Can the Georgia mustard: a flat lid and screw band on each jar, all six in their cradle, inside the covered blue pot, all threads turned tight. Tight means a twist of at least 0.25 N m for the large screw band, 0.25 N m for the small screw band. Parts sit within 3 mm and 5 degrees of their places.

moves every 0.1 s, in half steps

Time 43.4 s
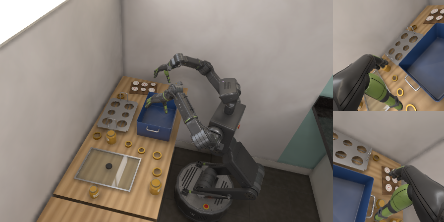C543 R516769624501600500411501546096t515488623i521606624m504606625r487607622l472604602e595755649 L511757531500600500588500453096t515512623i521394624m504394625r487393622l472396602e566735456

R504498501 L504498501
R504494501 L504494501
R502486502e500488500 L504484501e500488500
R502474500e500476500 L502472502e500474500
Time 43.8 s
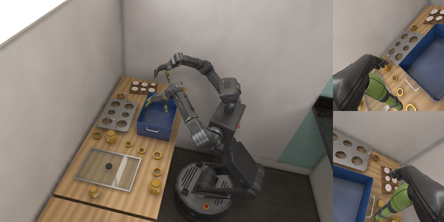C543 R516767624501600500411501546096t515488623i521606624m504606625r487607622l472604602e595754649 L511755531500600500588500453096t515512623i521394624m504394625r487393622l472396602e566734456

R504462499e500464502 L502462502e500462500
R504454501e500458500 L504454501e500458500
R504444501e499452496 L504444501e500454502
R504446501e499452496 L504446501e501454504
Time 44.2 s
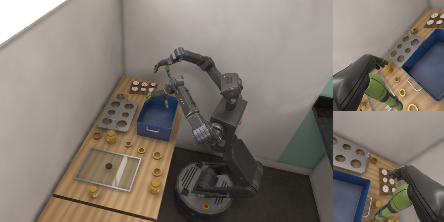C543 R516757623501600500411501546096t515488623i521606624m504606625r487607622l472604602e595745649 L511744531500600501588500453096t515512623i521394624m504394625r487393622l472396602e566725457

R504452501e500456498 L504452499e500456502
R502456502e500458500 L502456500e500458500
R502456502e500458500 L502456502e500458500
R504460499e500460502 L504458501e500460498
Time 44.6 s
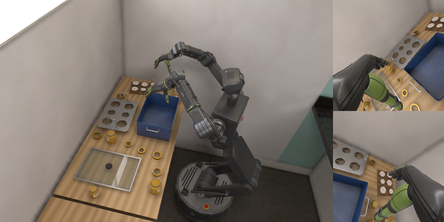C543 R516747624501600500411501546096t515488623i521606624m504606625r487607622l472604602e595735649 L511735531500600500588500453096t515512623i521394624m504394625r487393622l472396602e566716457

R504458499e500460502 L504458501e500460498
R504456501e500458500 L504456499e500458500
R502456502e500458500 L504456501e500458500
R502454502e500458500 L504454501e500458500
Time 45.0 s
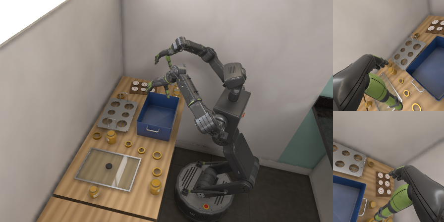C543 R516738624501600500411501546096t515488623i521606624m504606625r487607622l472604602e595726649 L511726531500600500588500453096t515512623i521394624m504394625r487393622l472396602e566707457

R504456501e500458500 L502456502e498458500
R504458501e500460502 L502458502e500458500
R504456501e500458500 L504456501e500458500
R504456501e500460500 L504456501e500458500
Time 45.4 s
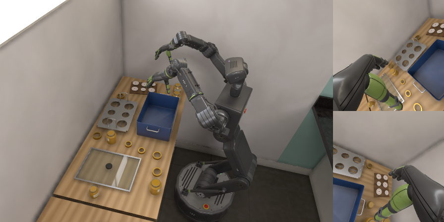C543 R516729624501600500411501546096t515488623i521606624m504606625r487607622l472604602e595717649 L511717531500600500588500453096t515512623i521394624m504394625r487393622l472396602e566697457

R504462499e500462502 L504462499e498460498
R504472499e499468506 L504472499e497464496
R502484502e499480504 L504482501e497478496
hold
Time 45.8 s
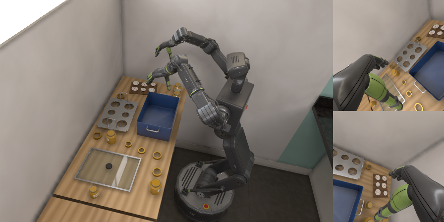C543 R516725624501600500411501546096t515488623i521606624m504606625r487607622l472604602e595710650 L511713531500600500588500453096t515512623i521394624m504394625r487393622l472396602e566690456

R504498501
hold
hold
hold
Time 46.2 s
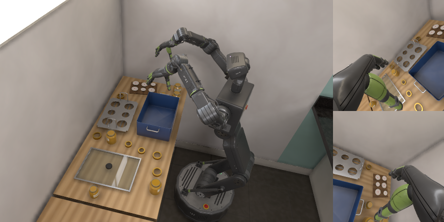C543 R517725623501600500411501546096t515488623i521606624m504606625r487607622l472604602e595710650 L511713531500600500588500453096t515512623i521394624m504394625r487393622l472396602e566690456

B502500502
B510501510
B522503522
B534505534
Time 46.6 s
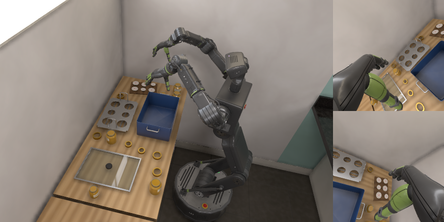C543 R510724620500600501409500542096t515488623i521606624m504606625r487607622l472604602e588711650 L508712528499600500590501457096t515512623i521394624m504394625r487393622l472396602e565690456

B542507543
B547508548
B549508549
B546508547
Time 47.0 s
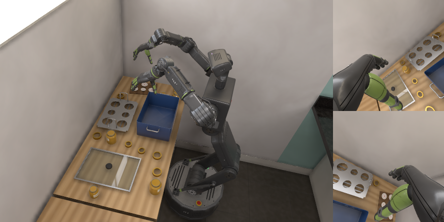C543 R478725609501600500404501529096t515488623i521606624m504606625r487607622l472604602e556711649 L489713517500600500595500470096t515512623i521394624m504394625r487393622l472396602e559690453

B541507542
B532505534
B521503522
B509502510
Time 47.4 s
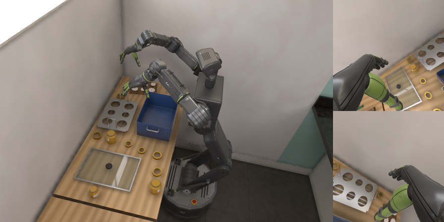C543 R462725598501600501402501521096t515488623i521606624m504606625r487607622l472604602e532710645 L481713508500600501598500479096t515512623i521394624m504394625r487393622l472396602e556691450

hold
hold
hold
hold
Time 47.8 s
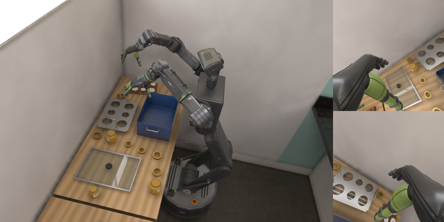C543 R464724598501600501402500521096t515488623i521606624m504606625r487607622l472604602e532710645 L483712508499600500598501479096t515512623i521394624m504394625r487393622l472396602e556690450

hold
hold
hold
hold
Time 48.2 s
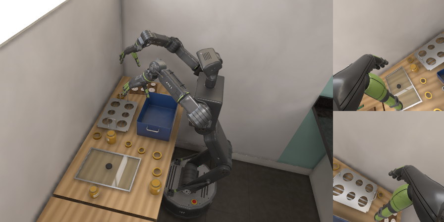C543 R462725598501600501402501521096t515488623i521606624m504606625r487607622l472604602e531710645 L481713508500600500598500479096t515512623i521394624m504394625r487393622l472396602e556690451

hold
E499501
E484509
R500500502 E459525
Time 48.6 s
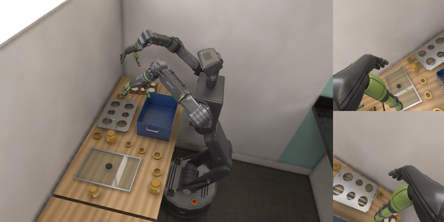C543 R463724598501600501402501521096t515488623i521606624m504606625r487607622l472604602e531710645 L482712508500600500598500479096t515512623i521394624m504394625r487393622l472396602e556690451

E435539
L502498502 E428543
E443534
hold
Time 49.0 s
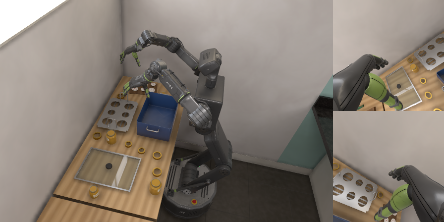C543 R462725598501600501402501521096t515488623i521606624m504606625r487607622l472604602e531711645 L482713508500600500598500479096t515512623i521394624m504394625r487393622l472396602e556690451

hold
hold
hold
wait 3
L504498501
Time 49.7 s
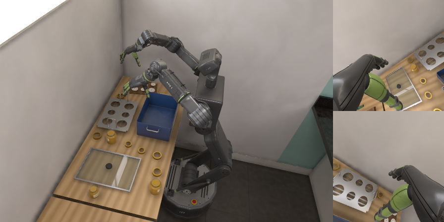C543 R462725598501600501402501521096t515488623i521606624m504606625r487607622l472604602e531710645 L482713508500600500598500479096t515512623i521394624m504394625r487393622l472396602e556690451

L505498497
L508498488500502500500
L508498480500504502500
L510498471500506502500
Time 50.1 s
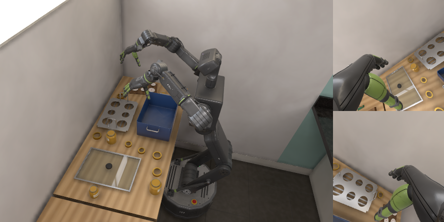C543 R462725598501600501402501521096t515488623i521606624m504606625r487607622l472604602e531710645 L482713505499600501597501477096t515512623i521394624m504394625r487393622l472396602e556692448

L513500465502506502500
L514504458502508502500
L515506454502510502500
L516510450502512502500
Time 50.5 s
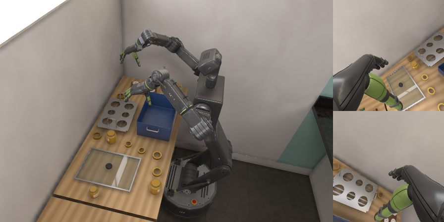C543 R462725598501600501402501521096t515488623i521606624m504606625r487607622l472604602e531710645 L485714495498600503596503471096t515512623i521394624m504394625r487393622l472396602e558700441

L517516447502514502500
L516522448503514504500e508564461
L511530447507512503500e505570464
L505540448508510500500e497582466
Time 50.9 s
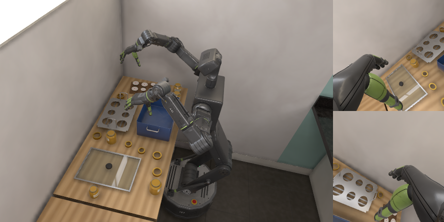C543 R462725598501600501402501521096t515488623i521606624m504606625r487607622l472604602e531710645 L487720483496600507592506462096t515512623i521394624m504394625r487393622l472396602e559715433

L494552450512506499500e488592470
L481566457517498494500e483594477
L466582466522490489500e472598485
L455594481525484482500e462598496
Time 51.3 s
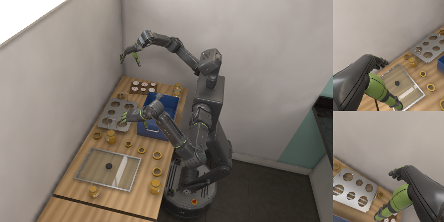C543 R462725598501600501402501521096t515488623i521606624m504606625r487607622l472604602e531711645 L481736475501598522594507466096t515512623i521394624m504394625r487393622l472396602e555736428

Re500500498 L447600501524480479500e454590506
L443602522520480477500e451580512
L444596543518482478500e443572522
L445596561513486477500e435568532
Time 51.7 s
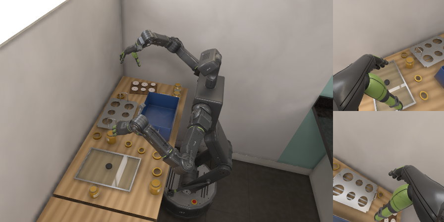C543 R462725598501600501402501521096t515488623i521606624m504606625r487607622l472604602e532711645 L469757481514591538598494479096t515512623i521394624m504394625r487393622l472396602e545753430

L447590581510488478500e427560542
L451582598504492481500e424550549
L456574610501494484500e420540558
L464562618495498487500e423528561
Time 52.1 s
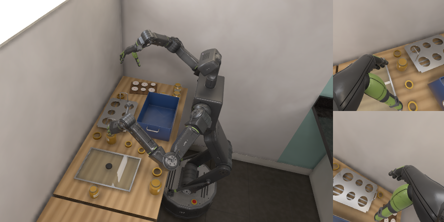C543 R462725598501600501402501521096t515488623i521606624m504606625r487607622l472604602e532711645 L458775502525587541597480484096t515512623i521394624m504394625r487393622l472396602e528765441

L471552625492500489500e424516567
L478544627489500494500e427506571
L484536626485502499500e431496572
L491528621482502504500e438492572
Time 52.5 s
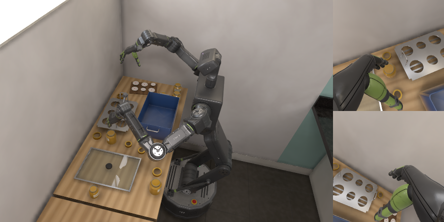C543 R462725598501600501402501521096t515488623i521606624m504606625r487607622l472604602e532710645 L453784529529590533595474485096t515512623i521394624m504394625r487393622l472396602e513766456

L496520615481502508500e442482574
L500514606482502512500e450478572
L502510596482504514500e456472571
L502506587481504516500e461468567
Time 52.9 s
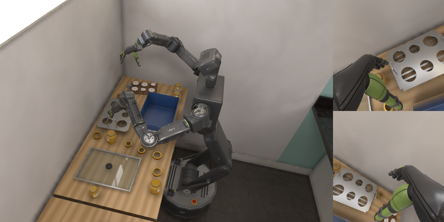C543 R462724598501600501402501521096t515488623i521606624m504606625r487607622l472604602e532710645 L452788550522596519597480486096t515512623i521394624m504394625r487393622l472396602e502761471

L504502577481502516500e467464564
L504500567483502518500e474468559
L504498556487502517500e480470551
L504498548489502517500e485472544
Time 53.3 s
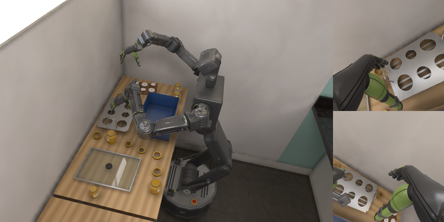C543 R462725599501600501402501521096t515488623i521606624m504606625r487607622l472604602e532710645 L452789564511599507599491486096t515512623i521394624m504394625r487393622l472396602e496754483

L504494538489502515500e488478541
L502494530491502514500e491480535
L503496524494502511500e493480526
L503498516495502507500
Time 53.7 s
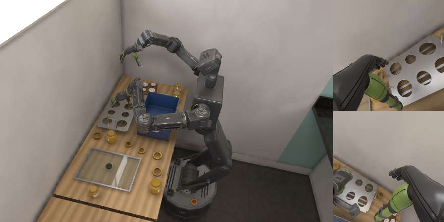C543 R462725599501600501402501521096t515488623i521606624m504606625r487607622l472604602e532710645 L452788570501600501599499485096t515512623i521394624m504394625r487393622l472396602e494749490

L504496507497500505500
L503496504498500502500
L502498502
hold
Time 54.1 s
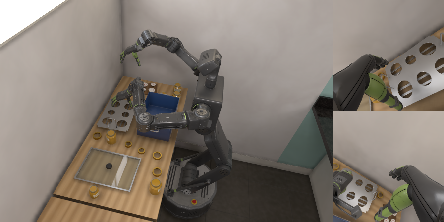C543 R462725599501600501402501521096t515488623i521606624m504606625r487607622l472604602e532711645 L452788570500600500599500485096t515512623i521394624m504394625r487393622l472396602e494748492

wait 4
L504496499
hold
L504496499
hold
hold
L494504509t500491501i500509501m500509500r500510500l500507504
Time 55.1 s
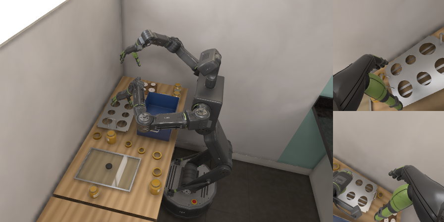C543 R462725599501600501402501521096t515488623i521606624m504606625r487607622l472604602e532711645 L452788570500600500599500485096t515512623i521394624m504394625r487393622l472396602e494748491

L487510523500500502500t500489501i500512501m500512500r500512500l500509505
L477518538501498504500t500487501i500513501m500512500r500512500l501509504
L471524547501496506500t500495500i500503500m500501500
L466528552502496508500t500491501i500504500m500502500r500506500l500505502
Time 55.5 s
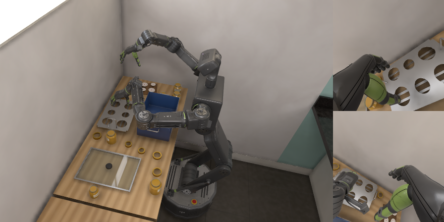C543 R462725599501600501402501521096t515488623i521606624m504606625r487607622l472604602e532711645 L447792578498600500599502486077t515499624i521408626m504406625r488407622l473406607e493750499

L464530555502496510500t500496500i500503500m500505500
L469530547502496510500i500504500m500505500
L477528538502496508500m500505500
L486526521t500491500i500505500m500502500e503506532
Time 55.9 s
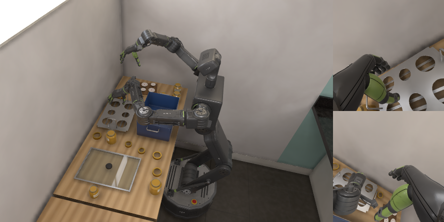C543 R462725599501600501402501521096t515488623i521606624m504606625r487607622l472604602e532711645 L440799588493600501599507489069t515495625i521411626m504410625r488411622l472409609e493754511

L494520509t499500500i500499500m500501500e502508520
L498510502500500502500t500502500i500499500e502506508
hold
hold
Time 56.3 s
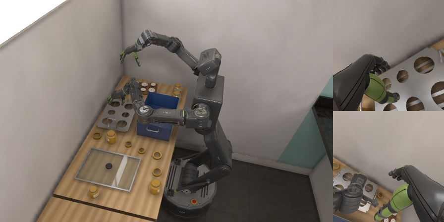C543 R462725599501600501402501521096t515488623i521606624m504606625r487607622l472604602e532711645 L439802589492600501599508490068t515494625i521412626m504411625r488411622l472409609e493755513

hold
hold
Lt500502500i500497500m500499500r500502500
Lt500507500i501492500m500495500r500516496l501508502
Lt500513500i502487500m501489501r501537481l504530499
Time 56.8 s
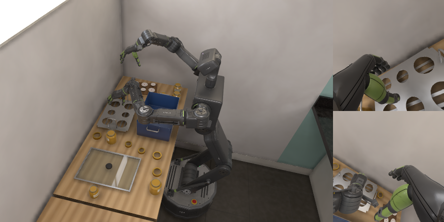C543 R462725599501600501402501521096t515488623i521606624m504606625r487607622l472604602e532710645 L439802589492600501599508490074t515497625i521408626m504410625r488416621l472411609e493755513

Lt500515498i502489499m502485500r502544458l508551478
Li502493499m502488500r502529454l505542454
Li501496499m501493499r502512469l503519456
Lr501502488l499500476
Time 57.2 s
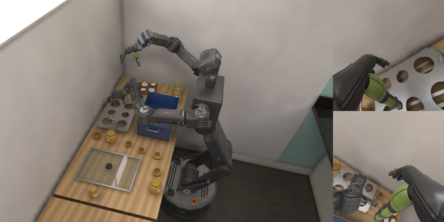C543 R462725599501600501402501521096t515488623i521606624m504606625r487607622l472604602e532710645 L439802589492600501599508490096t515511623i524397625m506394626r490459572l479464569e493755513

Ll500499494
Lr500500498l501500498
Lr500500496l500499497
Ll500499497
Lr500500498
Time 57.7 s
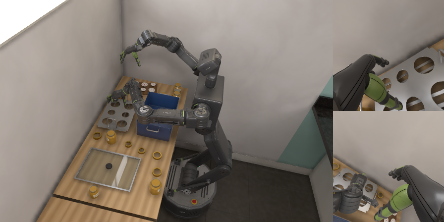C543 R462725599501600501402501521096t515488623i521606624m504606625r487607622l472604602e532710645 L439802589492600501599508490096t515512623i524396625m506393625r490460566l479461560e493755513

Lt500498501i500501500m500501500
Lt500483502i500512501m500512500
hold
L506506501i500508499m500512500
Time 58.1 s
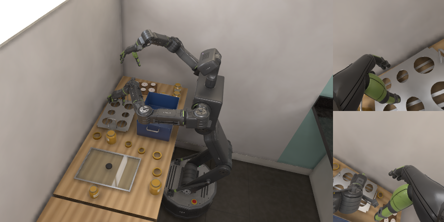C543 R462725599501600501402501521096t515488623i521606624m504606625r487607622l472604602e532710645 L439802589492600501599508490076t515497625i524408626m506404625r490460566l479461560e493755513

L513520501t500502499i500497499m500501500
L515542501t500493500i500503500m500507500r500500499l500500499
L508560500t500499500i500504500m500505500r500499500l501500500
L504574499t500488500r500499499l500500499
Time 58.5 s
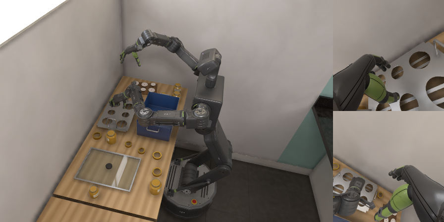C543 R463725599501600501402501521096t515488623i521606624m504606625r487607622l472604602e532710645 L441812590492600501599508490068t515493625i523410626m506411625r490460566l479461559e494760513

L502578500t500502500r499500500l500500501
L502572500t500492499i500503500m500505499r500500499l500500499e509534514
L504558499t500505500i500501500m501500500r500500501l500500501e508524511
L504542497m500499500
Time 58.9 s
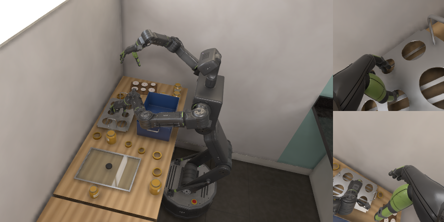C543 R462725599501600501402501521096t515488623i521606624m504606625r487607622l472604602e532710645 L441827590492600501599508490063t515491625i523413626m506413625r490460566l479461559e496767515

L502528498t500506500i500499500
L502514498m500499500
hold
hold
Lm500501500
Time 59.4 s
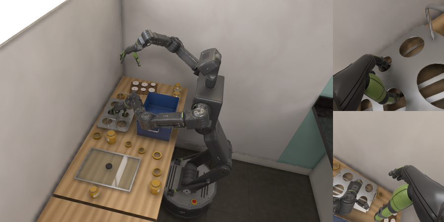C543 R462725599501600501402501521096t515488623i521606624m504606625r487607622l472604602e532710645 L441830590492600501599508490068t515495625i523412626m506412625r490460567l478461560e497769515

L502498500t500489500i500511500m500512500
hold
Lt500489500i500511500m500512500
Lt500490500i500512500m500512500
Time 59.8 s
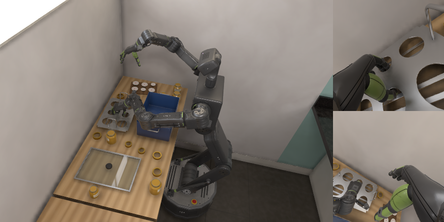C543 R462725599501600501402501521096t515488623i521606624m504606625r487607622l472604602e532710645 L441830590492600501599508490045t515483625i524423626m506424625r490460567l478461560e497769515

Lt500491500i500512500m500512500
Lt500494500i500499500m500498500
Lt501490498i499504498m500502498r500500498l500500499
Lt502479494i499510497m499507496r500500497l501500497
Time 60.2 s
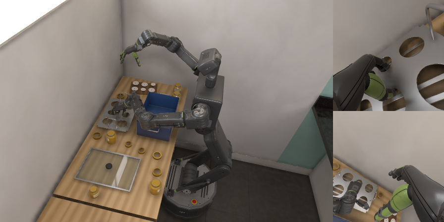C543 R462725599501600501402501521096t515488623i521606624m504606625r487607622l472604602e532710645 L441831590492600501599508490038t515479624i524426625m506427625r490460566l478461560e497769515

Lt503472492i498517496m499515495
L500490500t502475492r500500497l501499497
L500474500t502476493i498518496m500513496r500500497l501500497
L504458499i499518496r500500497l501500498
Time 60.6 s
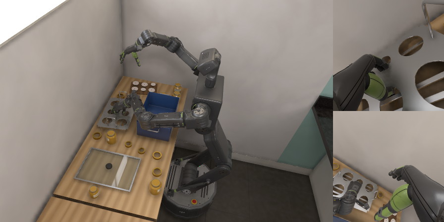C543 R462725599501600501402501521096t515488623i521606624m504606625r487607622l472604602e532710645 L440829590492600501599508490024t516471622i523430625m506435623r490460562l479461556e497769515

L504436497r500500497l500500498
L506414499r500500497l500500498
L512400498e488452490
L520398496t502478494i497516496m499508498r500499497l500499498e489448486
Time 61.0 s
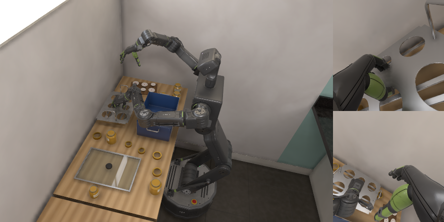C543 R462725599501600501402501521096t515488623i521606624m504606625r487607622l472604602e532710645 L442812590492600501599509490025t515473623i524431625m506435623r490460559l479461553e494762513

L534402495e491452486
L546406494500502500500e493456485
L562416495e495464487
L574428493t503478493r499499499l500499499e497472486
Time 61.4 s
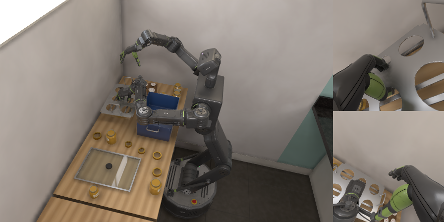C543 R462725599501600501402501521096t515488623i521606624m504606625r487607622l472604602e532710645 L453794589491600501599509489025t514473623i523430625m506435624r490459557l479460552e493753509

L586444490e498474490
L592456491500502498500e499478494
L598470490e500488498
L600478489e500498500
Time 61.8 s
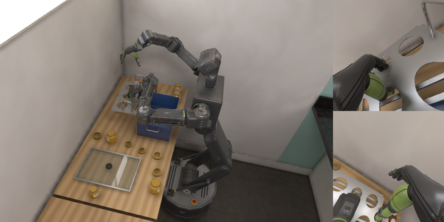C543 R462725599501600501402501521096t515488623i521606624m504606625r487607622l472604602e532710645 L472787587491600501599509488025t515472622i523430625m506435624r490458556l478459551e492749506

L600484491e500496510
Re500500498 L603488493500502500500e501468514
L604494490e502440520
L602490489e505424523
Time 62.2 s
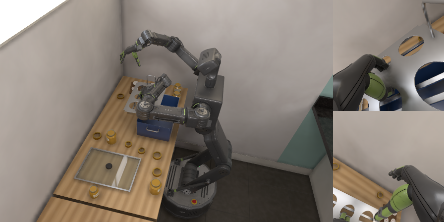C543 R462725599501600501402501521096t515488623i521606624m504606625r487607622l472604602e532710645 L493785585491600502599509487025t515472622i523430625m506435624r490458556l478459551e493742509

L602492491e512420536
L596498492500502498500e519418543
L582514493e522432544
L562528493e515470540
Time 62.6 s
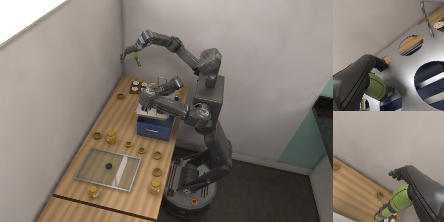C543 R463724599501600500402501521096t515488623i521606624m504606625r487607622l472604602e532710645 L512788583491600502598509485025t515472622i523430625m506435624r490458556l478459551e496726518

L536534495e506502527
L516530497e499518515
L505514497e499510504
L502500498e500500498
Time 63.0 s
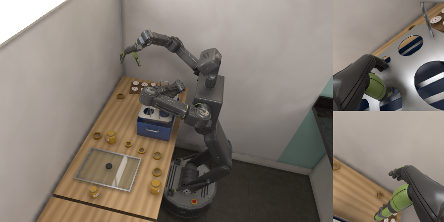C543 R462725599501600501402501521096t515488623i521606624m504606625r487607622l472604602e532710645 L515794583492600502599508486025t515472622i523430625m506435624r490458556l478459551e497728522

hold
hold
L504500497498500502500
L504508497499500504500
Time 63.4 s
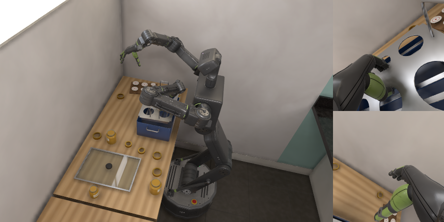C543 R463725599501600501402501521096t515488623i521606624m504606625r487607622l472604602e532710645 L515795582491600501599509485025t515472622i523430625m506435624r490458556l478459551e497728523

L505514497497500505500
L504516497497500507500t502480494i499517495r500499499
L504514499497500507500
L504514499497500507500
